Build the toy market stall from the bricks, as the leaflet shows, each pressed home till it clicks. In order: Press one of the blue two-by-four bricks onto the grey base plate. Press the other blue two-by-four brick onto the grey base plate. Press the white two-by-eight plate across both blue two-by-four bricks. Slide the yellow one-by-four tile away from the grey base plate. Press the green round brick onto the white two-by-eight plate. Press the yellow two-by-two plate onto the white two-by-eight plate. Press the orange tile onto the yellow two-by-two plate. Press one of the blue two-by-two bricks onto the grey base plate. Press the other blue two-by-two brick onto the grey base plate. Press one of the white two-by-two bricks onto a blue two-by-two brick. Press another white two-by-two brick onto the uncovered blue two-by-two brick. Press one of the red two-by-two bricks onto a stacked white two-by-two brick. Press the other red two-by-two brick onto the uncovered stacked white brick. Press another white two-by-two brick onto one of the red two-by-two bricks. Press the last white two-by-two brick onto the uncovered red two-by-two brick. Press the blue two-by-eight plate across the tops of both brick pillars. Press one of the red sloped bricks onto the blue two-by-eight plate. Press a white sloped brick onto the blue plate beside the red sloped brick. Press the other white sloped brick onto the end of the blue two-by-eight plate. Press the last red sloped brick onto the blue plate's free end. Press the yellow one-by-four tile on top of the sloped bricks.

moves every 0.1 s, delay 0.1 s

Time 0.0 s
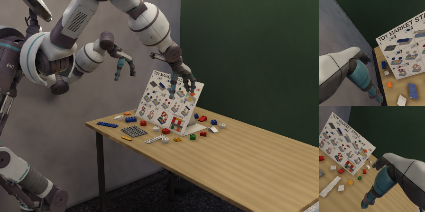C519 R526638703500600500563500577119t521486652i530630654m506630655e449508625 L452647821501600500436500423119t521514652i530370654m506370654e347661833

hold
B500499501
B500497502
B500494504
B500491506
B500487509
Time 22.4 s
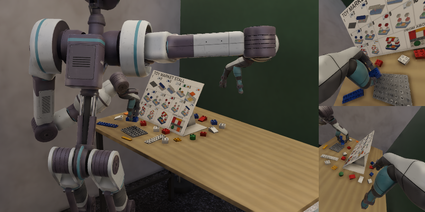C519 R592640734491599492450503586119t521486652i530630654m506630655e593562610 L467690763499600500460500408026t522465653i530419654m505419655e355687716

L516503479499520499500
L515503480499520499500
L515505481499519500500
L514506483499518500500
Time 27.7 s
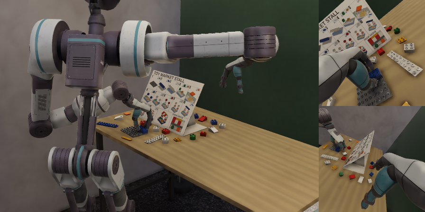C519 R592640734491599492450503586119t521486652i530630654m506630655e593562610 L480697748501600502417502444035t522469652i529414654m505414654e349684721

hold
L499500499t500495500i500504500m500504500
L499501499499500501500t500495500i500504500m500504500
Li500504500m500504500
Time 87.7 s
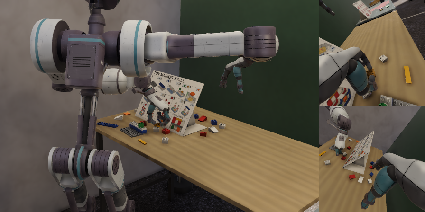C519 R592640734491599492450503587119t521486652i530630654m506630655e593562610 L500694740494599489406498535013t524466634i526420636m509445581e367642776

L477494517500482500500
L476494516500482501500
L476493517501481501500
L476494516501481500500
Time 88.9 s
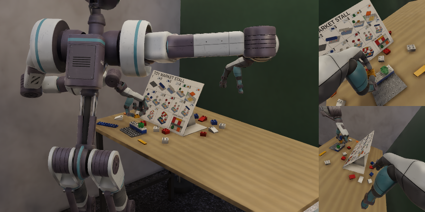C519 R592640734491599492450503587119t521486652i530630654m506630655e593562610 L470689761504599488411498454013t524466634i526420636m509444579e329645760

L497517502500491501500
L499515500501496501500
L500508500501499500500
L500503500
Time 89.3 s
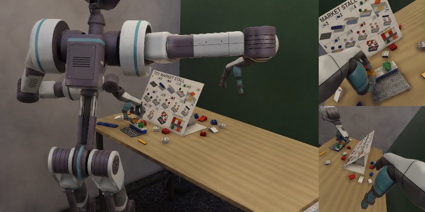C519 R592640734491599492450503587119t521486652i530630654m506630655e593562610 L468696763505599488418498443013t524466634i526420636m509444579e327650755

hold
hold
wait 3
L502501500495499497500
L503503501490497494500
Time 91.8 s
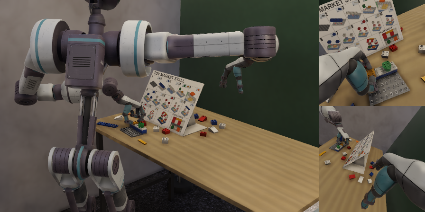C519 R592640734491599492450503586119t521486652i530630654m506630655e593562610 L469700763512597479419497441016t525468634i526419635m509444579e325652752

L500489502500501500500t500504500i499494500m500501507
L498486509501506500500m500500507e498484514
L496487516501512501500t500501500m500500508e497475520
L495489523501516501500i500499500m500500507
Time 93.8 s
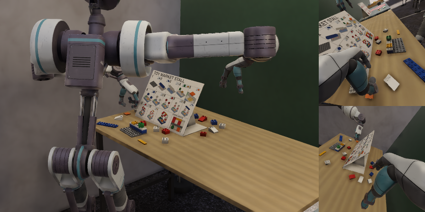C519 R592640734491599492450503586119t521486652i530630654m506630655e593562610 L457692809492599487411499545022t525471634i525413635m509445593e343627779

L493506526501519500500
L494509523502517500500e526494509
L495512518502514500500e523495507
L497513511501509500500e516499504
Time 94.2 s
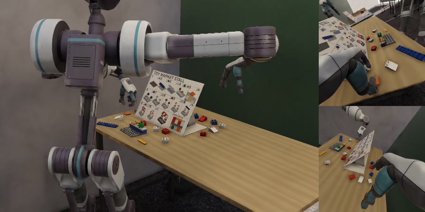C519 R592640734491599491450503586119t521486652i530630654m506630655e593562610 L453694821490599492428499570022t525471634i525413635m509445593e354625783

L499513504500505500500
L500508501
L500503500
hold
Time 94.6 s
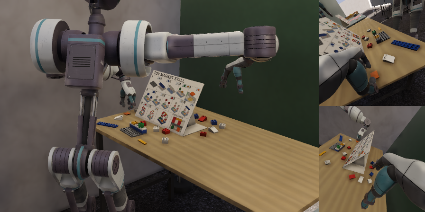C519 R592640734491599492450503586119t521486652i530630654m506630655e593562610 L452699824490599493435499576022t525471634i525413635m509445593e359626784

hold
hold
L500504498
L500509496
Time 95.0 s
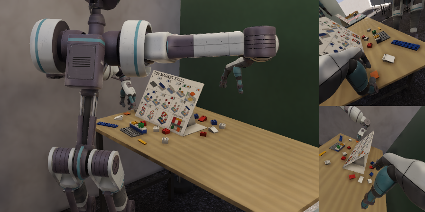C519 R592640734491599492450503586119t521486652i530630654m506630655e593562610 L452699824490599493435498576022t525471634i525413635m509445593e359626784

L500516495
L501521495
L501520497501500500500
L500513499
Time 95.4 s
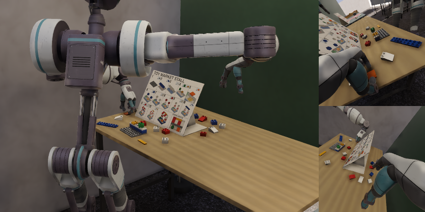C519 R592640734491599492450503586119t521486652i530630654m506630655e593562610 L453707822489599493435498576022t525471634i525413635m509445593e359629782

L500506500
hold
hold
Lt499498500i500501501
Lt499495500i500504501
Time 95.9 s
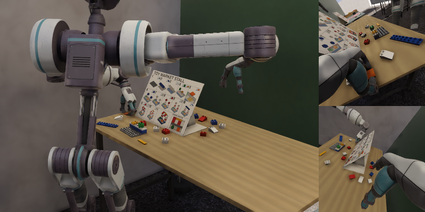C519 R592640734491599492450503587119t521486652i530630654m506630655e593562610 L453709822490599494435498576022t525471633i525413635m509445593e360630782

hold
Lt500496500i500505501
Li500505500
Li500505500
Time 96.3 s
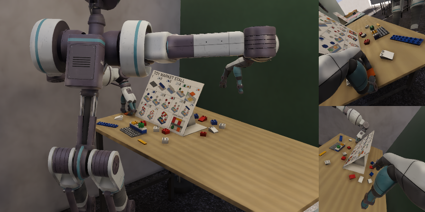C519 R592640734491599492450503586119t521486652i530630654m506630655e593562610 L453709822490599494435498576015t524467634i526417635m509445593e360630782

Lt500501499i500502499
Lt501499499i501502499m500500498
Lt501497499i501504499m500500496
hold
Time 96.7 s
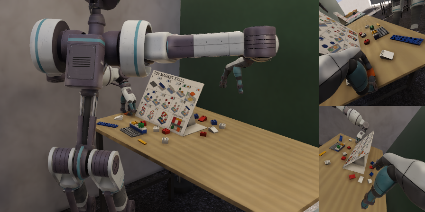C519 R592640734491599492450503586119t521486652i530630654m506630655e593562610 L453709822490599494435498576014t524467633i526420635m509445592e360630782

Lm500500497
hold
Lt500497499
hold
L500496500
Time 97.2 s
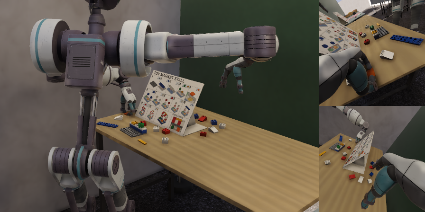C519 R592640734491599492450503586119t521486652i530630654m506630655e593562610 L453709822490599494435498576013t524466633i526420635m509445588e360630782

L500491498500498500500
L501485493500494500500e487494500
L503483487500489500500t500495498i500505498m500500498e479494498
L504484481500485500500
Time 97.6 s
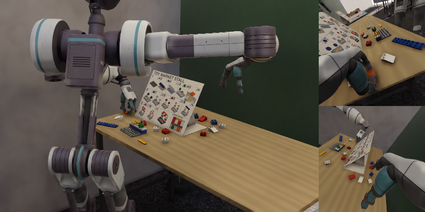C519 R592640734491599492450503586119t521486652i530630654m506630655e593562610 L453704820490599494431497572013t524466633i526420635m509445588e357629782

L505488476500483500500t501494498i501506498m500500498
L506490474500481500500
L507490474500481500500t500493497i501508497m500500498
L507492473499481499500
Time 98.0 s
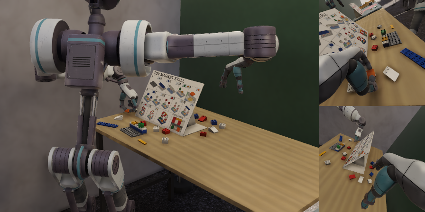C519 R592640734491599492450503587119t521486652i530630654m506630655e593562610 L456699810491599492415496552013t524466634i526420636m509445585e346629779

L507493473499481499500t500491497i501509497m500500498e474501489
L506494472500481499500e476499490
L507493473500481500500t501490496i502510496m500500498
L506494472500481500500
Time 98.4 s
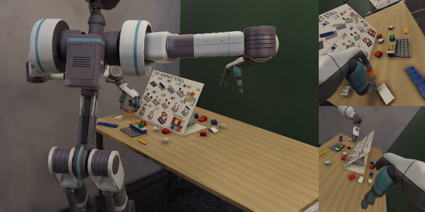C519 R592640734491599492450503587119t521486652i530630654m506630655e593562610 L459696799494599489404497527013t524466634i526420636m509445583e335629774

L507495472500481499500t502489496i502511495m500500498
L507495473500481499500
L507494473500481500500t502488495i502512494m500499498
L507493473500481500500
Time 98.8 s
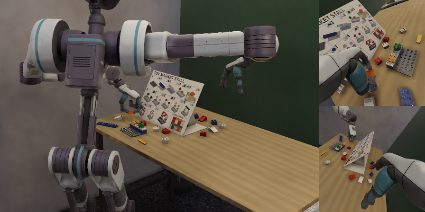C519 R592640734491599492450503586119t521486652i530630654m506630655e593562610 L462693787497599488400497499013t524466634i526421636m509445581e328630770

L507494472500481500500
L506495473500481500500
L507496472501481500500e498515490
L507497472501481500500
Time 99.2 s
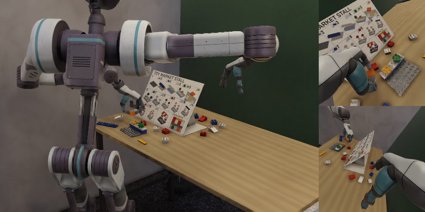C519 R592640734491599492450503586119t521486652i530630654m506630655e593562610 L465691775501599488404497472013t525466634i526421636m509444580e325634766

L507499473500481500500m500500499
L506504476500483500500
L505508481501486500500
L503511489501492500500
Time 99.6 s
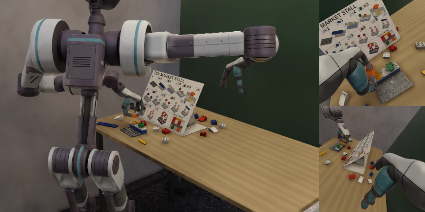C519 R592640734491599492450503586119t521486652i530630654m506630655e593562610 L467691766504599488413497450013t525466634i526421636m509444579e327643761

L501512495500496500500
L501508499
hold
L500500500
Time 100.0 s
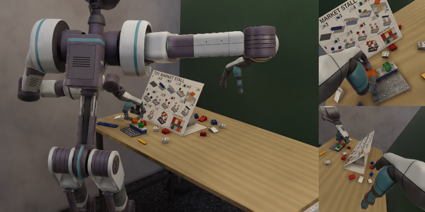C519 R592640734491599492450503586119t521486652i530630654m506630655e593562610 L468695763505599489418497443013t525466634i526421636m509444579e328649757

hold
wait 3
L500496500
L500493500
L501491501498499498500
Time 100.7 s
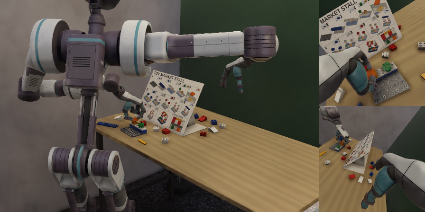C519 R592640734491599492450503586119t521486652i530630654m506630655e593562610 L468695762505599489418497443013t525466634i526421636m509444579e328648757

L501492501495499495500
L501498501494498494500
L500505501494498494500
L500509500
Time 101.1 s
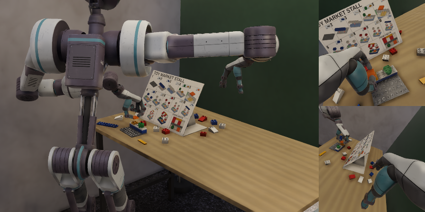C519 R592640734491599492450503586119t521486652i530630654m506630655e593562610 L469692762511598482419499441013t525466634i526421636m509444579e326648756

L500509501
hold
hold
hold
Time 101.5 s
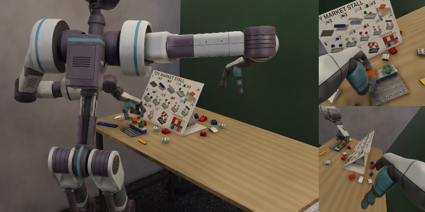C519 R592640734491599492450503586119t521486652i530630654m506630655e593562610 L469695763513597481419499441013t525466634i526421636m509444579e324649754

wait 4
L500503500499500499500
L500505500499500498500e497499499
L499506500
L500504500
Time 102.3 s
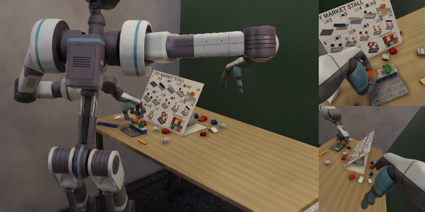C519 R592640734491599492450503586119t521486652i530630654m506630655e593562610 L469696762515597480419500441013t525466634i526421636m509444579e324649754

L500504500
L500505500
L500506500
L500508500
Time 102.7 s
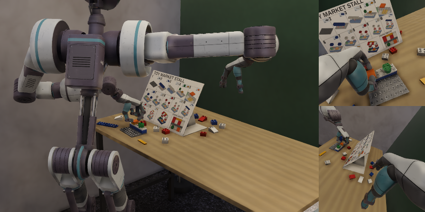C519 R592640734491599492450503586119t521486652i530630654m506630655e593562610 L469697763515597480419500441013t525466634i526421636m509444579e323649753

L500511500t500488496
L500513500
hold
L500508500
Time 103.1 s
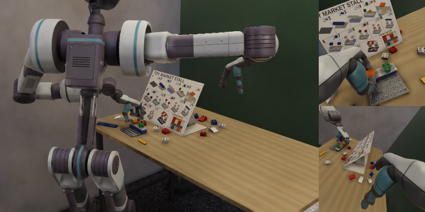C519 R592640734491599492450503586119t521486652i530630654m506630655e593562610 L469699762515597480419501441013t525466633i526420635m509444579e323650753

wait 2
L500504500
L500501500t500491497i501509497
L500500500t500497499i500503499
Lt500500499i500499500
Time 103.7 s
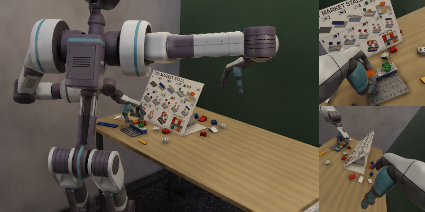C519 R592640734491599492450503587119t521486652i530630654m506630655e593562610 L469699762515597480419500441013t525466633i526420635m509444579e323650753

Lt500501500
Lt500502500i500499500
Li500499500
Lt501504501i500497500
Lt500502500i500497500
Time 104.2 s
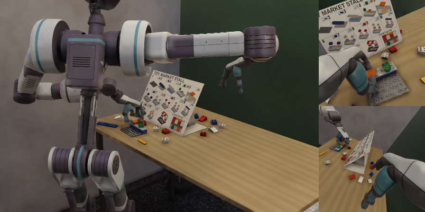C519 R592640734491599492450503587119t521486652i530630654m506630655e593562610 L469699762515597480419500441016t525468633i526419635m509444579e323650753

Li500497500m500501502
Lt499499499i499498500m500501507
Lt499499500m500502509
Lm500501509
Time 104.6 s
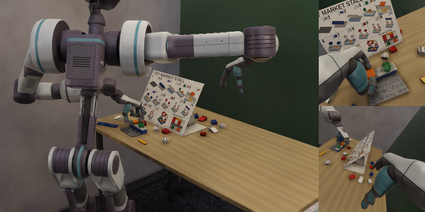C519 R592640734491599492450503586119t521486652i530630654m506630655e593562610 L469699762515597480419500441019t525470633i526415635m509445582e323650753

L500498500m500500506
L500493500m500499504
L500489500t500498500i500502500m500499503
L499491501501500501500t500495500i501505500
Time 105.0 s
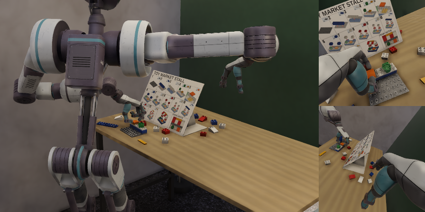C519 R592640734491599492450503586119t521486652i530630654m506630655e593562610 L469698762515597480419500441018t524469633i525415635m509446591e323650753

L498496501502500502500
L498499500502500503500i501505500
L498500500502500503500t500498500i500505500
L499500500503500503500i500505500
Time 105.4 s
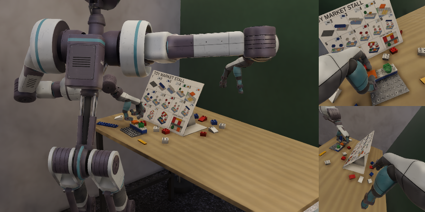C519 R592640734491599492450503586119t521486652i530630654m506630655e593562610 L469695763514597482419500441012t524465633i526419635m509445593e324649754

L500501500503500503500t500498500i501505500
L501501499502500503500t500497499i501505500
L501500499502500503500t500497499i501505500
L501500500503500503500t500496500i500505500
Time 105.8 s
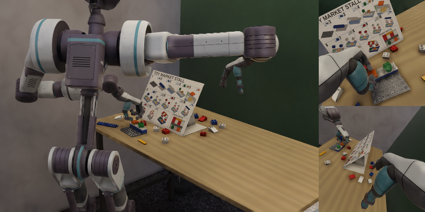C519 R592640734491599492450503586119t521486652i530630654m506630655e593562610 L468695763509599485419499441006t524462633i527426635m509445593e326649755

L501501500503500502500t500496500i500505500
L500504500t500496500i500505500
L500506499t500496500
L500507500t500496500
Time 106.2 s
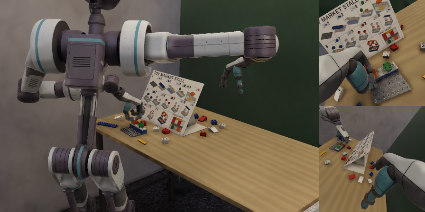C519 R592640734491599492450503586119t521486652i530630654m506630655e593562610 L468696763506599489419498441000t524458633i527433635m509445593e328650756

L500507500t500496500i500501500e500499501
L500509500500500501500t500496500e500499501
L499510500e500502498
L499510500t500497501
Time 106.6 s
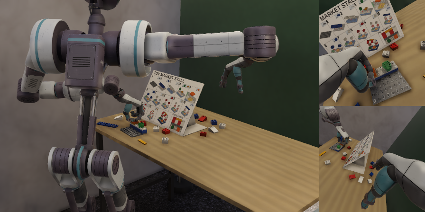C519 R592640734491599492450503586119t521486652i530630654m506630655e593562610 L468698763506599489419499441000t524453632i528435634m509445593e328650756

hold
hold
R501496501e500493500 L499506501e500508490
R501488502501500500500e500478501 L500497502500500501500t500498501e503515474
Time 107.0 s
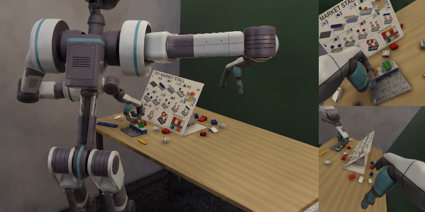C519 R592640734491599492450503586119t521486652i530630654m506630655e593562610 L468698763506599489419499441000t524451632i528435634m509445593e328650755

R500478502e500467501 L500486503501500500500t500497501e506513463
R500474500501500500500e501465501 L500476502t500497498i500504498m500500499e507505462
R500477499e502469501 L499477500t501493496i502508496m500501496e508500464
R500485499499500500500e503475503 L500486497t502490494i503512494e509502466
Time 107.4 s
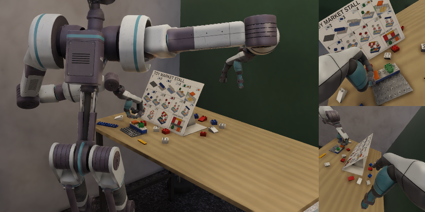C519 R592632735491599493450501587119t521486652i530630654m506630655e593551611 L468692764506599490419499441000t524450633i528434636m509445593e329654743

R500497500498500500500e503483505 L500498496499500501500m500500496e509510468
R500504501e502493505 L500504496m500500496e507513479
R500503501 Lt501492497i494503498m500500496e503508491
Lt500493497m500500496
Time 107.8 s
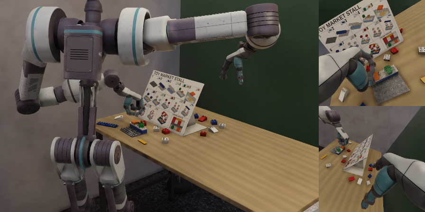C519 R592629734490599491450503586119t521486652i530630654m506630655e594543612 L468689763505599489419498441000t525450632i535439634m509446588e333657731

L500498501t500497499i496501499m500500496
Lt500500499i499500499m500500496
Lm500499497
Lm500499500
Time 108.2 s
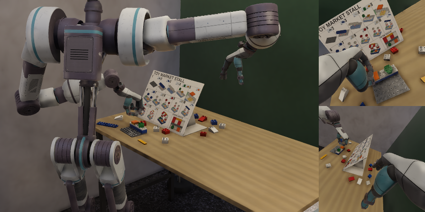C519 R592629734491599492450503586119t521486652i530630654m506630655e594543612 L468689763505599489419498441000t523450633i529435636m509446582e333657730

Ri499500500m500497500 Lm500500502
Ri497500500m500476497 Li501501499m500500503
Ri494500500m501442479
Ri493500499m502433450 Lm500500502
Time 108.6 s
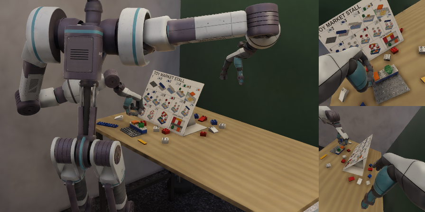C519 R592629734491599492450503586119t521486652i529630654m506628654e594543612 L468689763505599489419498441000t523451632i528434635m509445583e333657731

Rm502455446
Rm502484463
Rm501497486
Rm500499495
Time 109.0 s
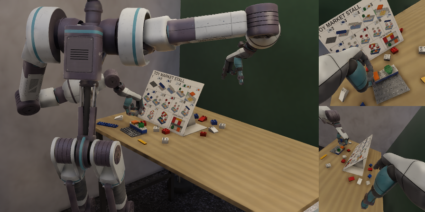C519 R592629734491599492450503587084t521486652i522626654m508555597e594543612 L468689763505599489419498441000t523451632i529434635m509445585e333657731

Rt500501500i499499500
R499503502t500504501i500495500m500500499 L500496501
R499508505500499500500t500507501i500493500 L499491501
R497516511500496500500t500509501i500493499 L494484508t500503500i500497500m500500501
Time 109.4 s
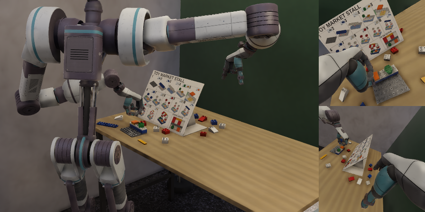C519 R592629734491599492450503587079t522488652i521621655m508554593e594543612 L468688763505599489419498441000t523451632i529434635m509445585e333657731

R496523517500491500500t500510501i500494499 L488480518t500511501i499487501m500500504
R494529522500486500500t500510500i500493499 L480480529499499500500t500517500i498479501m500500507
R493533526500482500500t500511500i500492500 L473483538499498500500t501518501i497480500m500500506
R492535527500481500500t500511500i500490496 L469487543499498500500
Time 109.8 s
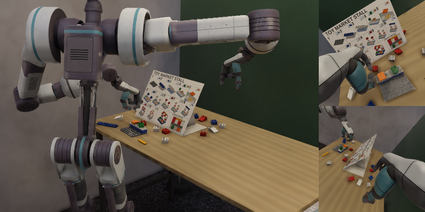C519 R591638740491599491440502580063t522500654i522612655m508554593e598550621 L463681770505599489420498440006t523461633i528422636m509446589e330653735

R492536526500481499500t500509498i501490490 L468488545500498500500t500506500i498496499
R493536525500481499500t500509492i502490485 L468489544500498500500
R493535525500480500500t501510485i502491485 L468490544500498500500t500501500
R493535526500480500500t502510482i501497492 L469490544500498500500i500501500
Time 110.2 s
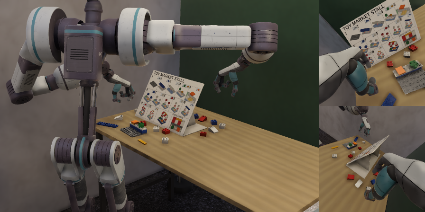C519 R588652750494599489422502563044t522512652i523598647m508554593e602564640 L452676786506599489421498438024t524472633i525410635m509445592e321644739

R492535526500481499500t502507488i501497496 L469490544500498500500
R492535526500481499500t501505494i501496499 L469490544500498500500
R492535526500481499500t500504498 L468490545500498500500
R492535526500481499500i500498500 L468489544500498500500
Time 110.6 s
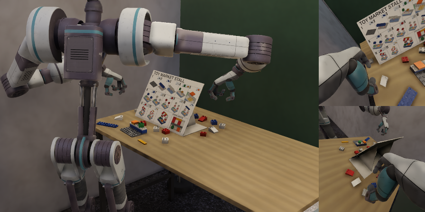C519 R585667761497599488407502538029t524524634i524592636m508554593e602579659 L439672805506599489423497436024t524473633i525411635m509445592e315637741

R493535525500481499500t500502500e488528548 L468490544500498500500e491483509
R493535525500481499500t500500501 L471491540501498500500
R493535526500481499500t500501500 L475492535
R492533524500482499500 L482494525500499500500
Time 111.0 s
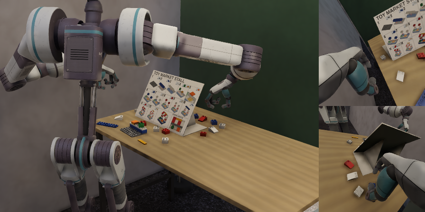C519 R582683773501599488400502507024t524527633i525589635m508554593e597592679 L424667826506599489425498434024t524473633i525411635m509445592e311630745

R493529521500485499500 L488496516
R495522515500490499500 L494498508
R497515510500495499500
R499508505500498499500
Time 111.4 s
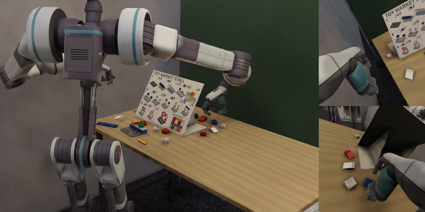C519 R579696782504599488401502485023t524528633i525589635m508554593e589602695 L418665834507599489426497433024t524473633i525411635m509445592e311628747

hold
hold
hold
R500500501
